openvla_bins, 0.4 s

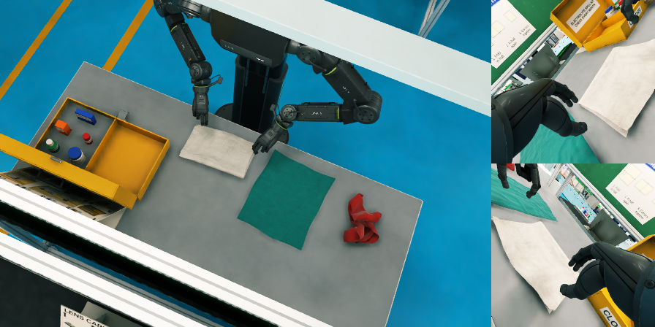R -169 -185 1989, -6 56 83, 4 83 -56, 34, tips 13 17 104, 19 64 105, 5 63 105, -8 34 55, -17 33 50. L 59 -65 1961, -22 50 83, 71 -51 49, 38, tips 13 -14 105, 20 -64 105, 5 -65 105, -9 -34 56, -18 -33 50. Base. Camera 1894, 6 -37 -93

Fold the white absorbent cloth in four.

158 140 125 143 109 88 110 128 127 128 128 127 128 128 129 128 128 128 128 128 128 128 115 143 122 132 152 164 111 128 127 128 128 129 128 128 129 128 128 129 128 128 128 128 128 128 128
